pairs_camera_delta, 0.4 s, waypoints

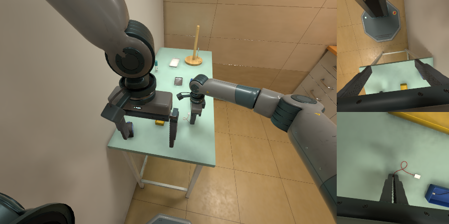R 137 54 812, 0 68 73, 7 -73 68, 5. L -58 77 416, 0 68 73, -98 -14 13, 128. Camera 1497, 0 -68 -74

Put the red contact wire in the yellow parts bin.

R: position x=-11 y=-101 z=-81 rotation rx=+0.3 ry=+16.6 rz=+18.6 grip=-5 | L: position x=+0 y=+0 z=+0 rotation rx=+0.1 ry=+0.0 rz=+0.0
